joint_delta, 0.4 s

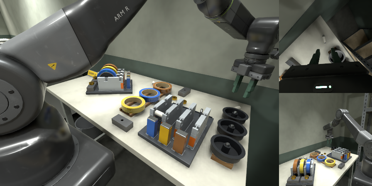R joints 29 63 45 0 72 12, 634 -385 95, -1 1 -100, -65 -76 0, 37. Torso joints 463. Base. Camera 21 -290 331, 75 47 -46, 54 -84 1

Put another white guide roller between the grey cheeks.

R502560441499494457500
